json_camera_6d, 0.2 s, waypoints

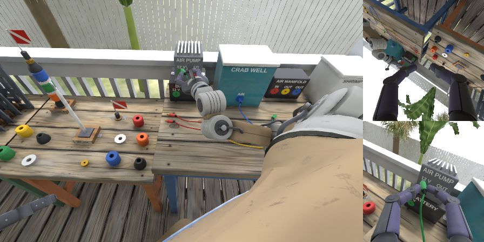R 13 -189 632, -29 -59 75, 91 -42 3, 9, tips 0 -12 145, 0 13 146. L -258 153 295, 37 -9 92, -82 44 37, 27, tips 0 22 146, 0 -21 146. Base. Head -42 48. Camera 1379, 0 -67 -74
{"right": {"position": [0.013, -0.189, 0.632], "rotation": [-0.300, -0.691, -0.657, 0.907, -0.420, 0.027], "gripper": 0.009, "thumb": [0.000, -0.012, 0.145], "index": [0.000, 0.013, 0.146]}, "left": {"position": [-0.258, 0.153, 0.295], "rotation": [0.443, 0.892, -0.095, -0.816, 0.444, 0.370], "gripper": 0.027, "thumb": [0.000, 0.022, 0.146], "index": [0.000, -0.021, 0.146]}, "base": [0.000, 0.000, 0.000], "head": [-0.736, 0.836]}

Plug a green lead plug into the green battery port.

{"right": {"position": [0.011, -0.189, 0.633], "rotation": [-0.302, -0.691, -0.656, 0.907, -0.421, 0.026], "gripper": 0.000, "thumb": [0.000, 0.001, 0.139], "index": [0.000, -0.004, 0.139]}, "left": {"position": [-0.261, 0.153, 0.297], "rotation": [0.443, 0.891, -0.095, -0.815, 0.445, 0.370], "gripper": 0.027, "thumb": [0.000, 0.022, 0.146], "index": [0.000, -0.022, 0.146]}, "base": [0.000, 0.000, 0.000], "head": [-0.735, 0.836]}
